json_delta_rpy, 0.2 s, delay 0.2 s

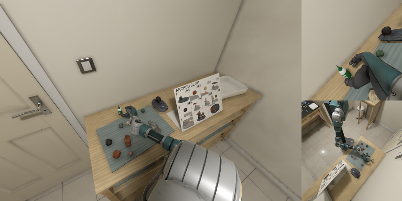R 569 -452 60, 92 8 -38, 7 -100 -2, 46, tips 15 16 125, 24 77 126, 6 77 126, -10 40 64, -21 39 58. Base. Head -57 41. Camera 98 -76 671, 41 -63 -66, -84 -54 0

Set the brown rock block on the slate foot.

{"arm": {"position": {"x": -8.4, "y": 11.1, "z": 2.9}}}
